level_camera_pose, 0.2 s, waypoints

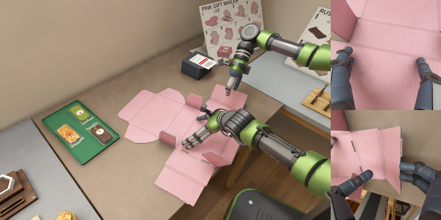R 278 627 714, -10 98 -17, 51 19 84, 48, tips 0 -33 130, 12 32 129, -12 32 129. L 115 672 541, -61 75 23, 41 5 91, 126, tips 0 74 146, 12 -74 147, -12 -74 147. Base. Camera 692, 1 72 70, 100 -1 0
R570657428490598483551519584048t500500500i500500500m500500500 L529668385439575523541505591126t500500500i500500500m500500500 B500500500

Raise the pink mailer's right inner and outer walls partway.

R569655428489598482550521584040i500493499m500492499 L529671385439576522541506591116t500498501m500515504
